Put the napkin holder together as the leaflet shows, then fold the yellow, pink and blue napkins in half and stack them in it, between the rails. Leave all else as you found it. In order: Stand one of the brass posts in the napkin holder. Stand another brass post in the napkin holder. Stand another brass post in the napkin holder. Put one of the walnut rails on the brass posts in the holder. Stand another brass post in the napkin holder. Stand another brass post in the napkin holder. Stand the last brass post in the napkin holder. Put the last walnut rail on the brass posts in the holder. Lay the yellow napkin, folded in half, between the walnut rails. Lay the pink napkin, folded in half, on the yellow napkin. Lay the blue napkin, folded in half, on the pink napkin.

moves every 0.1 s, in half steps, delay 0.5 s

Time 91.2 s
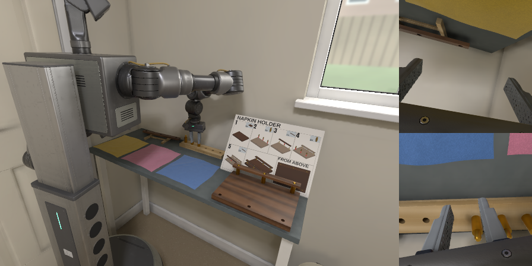C522 R499626527506599510407502538034e537533484 L383617558544550575412506548110e326619453

R508520512500502500500
R507514510500502500500
hold
hold
hold
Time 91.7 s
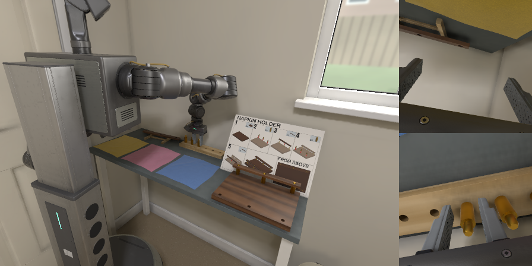C522 R503636540506599510414500551034e532541490 L383617558544550575412506548110e326619453

hold
R500500500
R500498500
R499494502
R499490502500500500466
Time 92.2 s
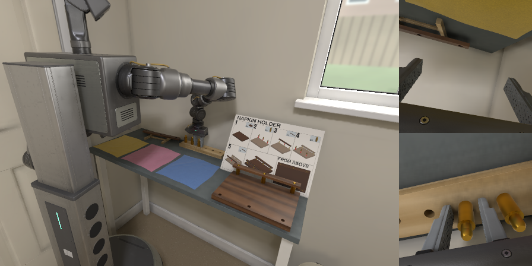C522 R504638542506599510415500552034e531542491 L383617558544550575412506548110e326619453

hold
hold
hold
hold
hold
hold
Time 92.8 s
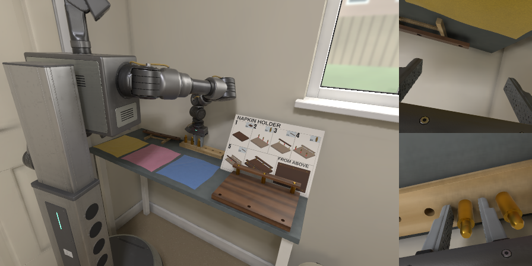C522 R504637542506599510415500552034e531541491 L383617558544550575412506548110e326619453

hold
R500496500
R500490500
R500480500
R500472500
R500466500
R500464496
R498466477501496498500
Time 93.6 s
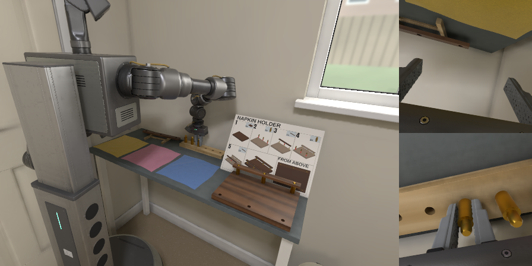C522 R504637542506599510415500552018e531541491 L383617558544550575412506548110e326619453

R495470454499490497500
R493476429499484497500
R496484414498482499500
R502490402498482499500
R507494400498486499500e536492433
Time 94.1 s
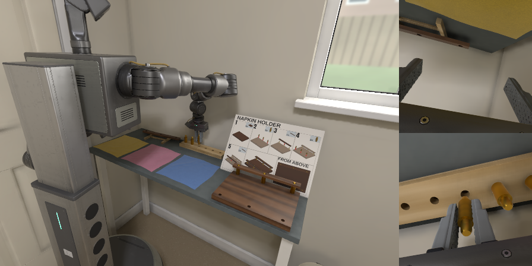C522 R504629541506599511415500552018e532537490 L383617558544550575412506548110e326619453

R515496397e534492426
R520496395e535496415
R525498393499504502500e535498401
R528500392
R528500392500504500500
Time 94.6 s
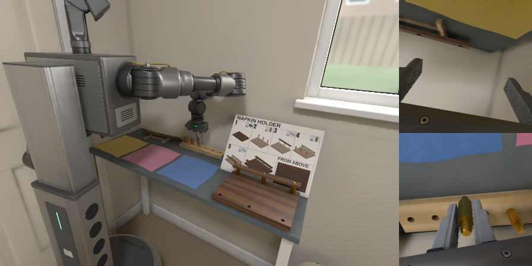C522 R503625522507599511408502540018e540534479 L383617558544550575412506548110e326619453

R529500394500504500500
R529500394500504500500
R529500394500504500500
R533500396500504500500
R536500398499504502500
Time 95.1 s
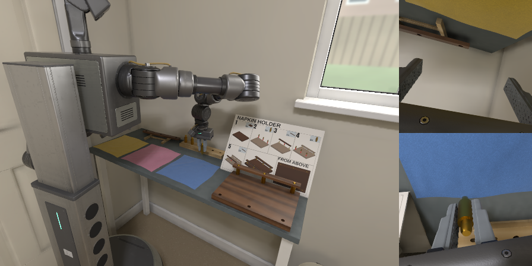C522 R509624495506599511408502540018e548533456 L383617558544550575412506548110e326618453

R543500399499504502500
R547500403500504500500
R551500409500504500500e444482364
R553500414500504500500e439486379
R557500420500504500500e441490393
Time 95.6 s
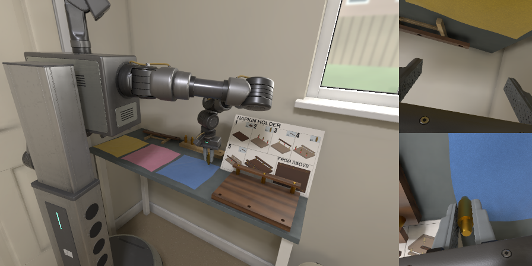C522 R518625466506599511410501543018e549532415 L383617558544550575412506548110e326618453

R559500424e443490414
R562500427498504499500e448492432
R566500429 Le501500498
R567500432501504498500
R568500430
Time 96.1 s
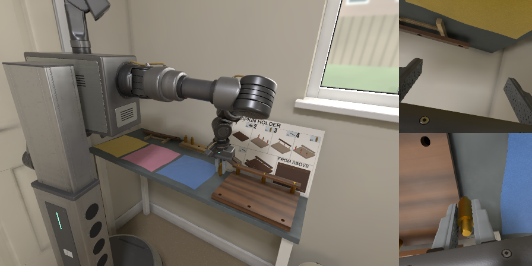C522 R529625445506599511411500546018e539529387 L383617558544550575412506548110e326619453

R568498430500502500500
R568500430500502500500
R570500431500504500500
R567500432
R568500430498504499500
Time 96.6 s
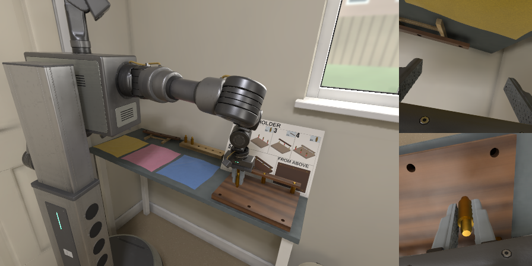C522 R546625427507599511413501548018e526527370 L383617558544550575412506548110e326618453

R568500430
R567502432500504500500e509504509
R563504435e513506510
R550510448e515510516
R532518464498502499500
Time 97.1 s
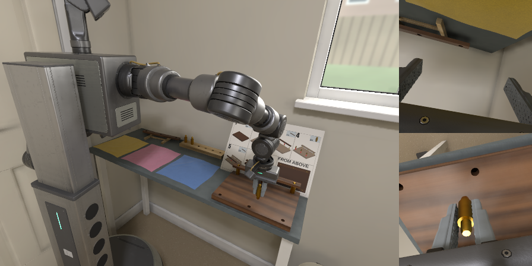C522 R563625410506599511413500550018e521525365 L383617558544550575412506548110e326618453

R517520482
R506516492
R499508497
hold
hold
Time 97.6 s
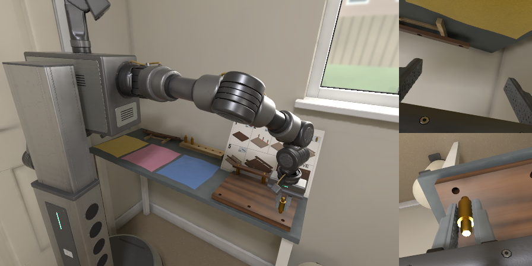C522 R578627394506599511415500552018e524525368 L383617558544550575412505548110e326618453

hold
R500500500
R500504500
R502508501
R501510503
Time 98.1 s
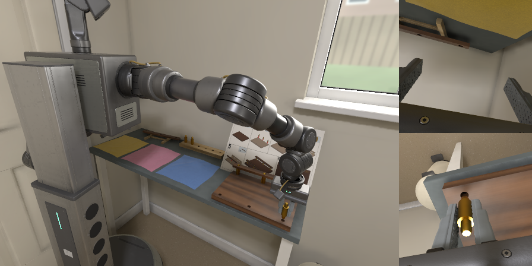C522 R579630392507599510415500553018e525527369 L383617558544550575412506548110e326618453

R501510503
R500510500
R498510499
R498510499
R500510500
R500514500
